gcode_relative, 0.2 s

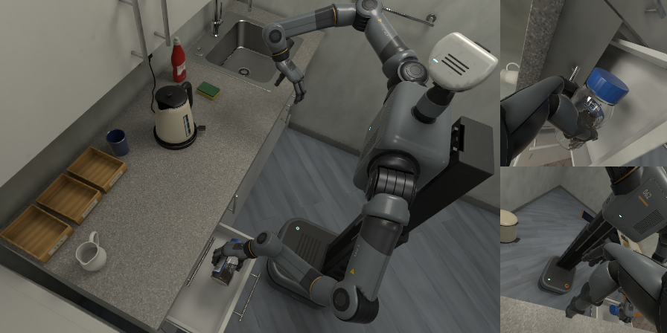R 451 -187 1154, 0 0 -100, -98 21 0, 94, tips 17 -8 123, 29 102 125, 6 102 125, -18 102 121. L 386 407 782, -1 40 -91, -100 1 1, 66, tips 16 -7 125, 28 -92 126, 6 -88 125, -16 -89 121. Camera 301 746 1950, 14 -55 -82, -90 -41 12

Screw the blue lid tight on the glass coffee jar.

T1 G91 G1 X0.0 Y0.0 Z0.0 A0.0 B0.0 C0.0 S93.7
T2 G91 G1 X2.9 Y-2.6 Z-29.7 A0.3 B0.0 C0.0 S51.7
T2 M100 (middle) 0.0 0.9 1.0
